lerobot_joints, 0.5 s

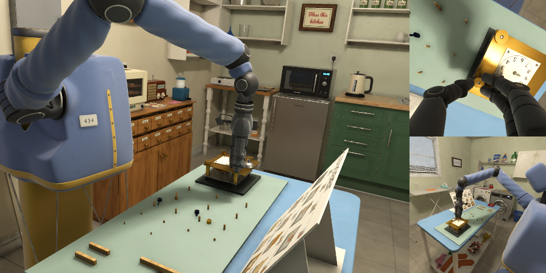R joints 125 7 -109 101 -68 31 66, 672 141 104, -1 0 -100, -48 88 1, 12, tips 0 -18 176, 15 16 177, -15 16 178. Torso joints 454. Base. Camera 1141 -782 472, -53 81 -26, 82 57 8
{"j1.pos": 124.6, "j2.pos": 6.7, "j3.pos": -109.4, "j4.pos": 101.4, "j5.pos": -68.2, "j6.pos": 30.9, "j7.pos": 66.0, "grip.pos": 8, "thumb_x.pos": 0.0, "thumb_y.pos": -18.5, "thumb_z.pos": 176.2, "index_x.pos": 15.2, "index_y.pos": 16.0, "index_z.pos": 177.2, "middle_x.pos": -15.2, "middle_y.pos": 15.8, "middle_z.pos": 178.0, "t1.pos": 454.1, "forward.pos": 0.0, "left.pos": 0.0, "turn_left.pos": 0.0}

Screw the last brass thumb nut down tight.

{"j1.pos": 119.9, "j2.pos": 7.9, "j3.pos": -103.4, "j4.pos": 100.8, "j5.pos": -75.1, "j6.pos": 27.5, "j7.pos": 120.4, "grip.pos": 0, "thumb_x.pos": 0.0, "thumb_y.pos": -12.6, "thumb_z.pos": 174.3, "index_x.pos": 15.2, "index_y.pos": 12.6, "index_z.pos": 175.8, "middle_x.pos": -15.2, "middle_y.pos": 11.5, "middle_z.pos": 176.4, "t1.pos": 454.9, "forward.pos": 0.0, "left.pos": 0.1, "turn_left.pos": 0.0}
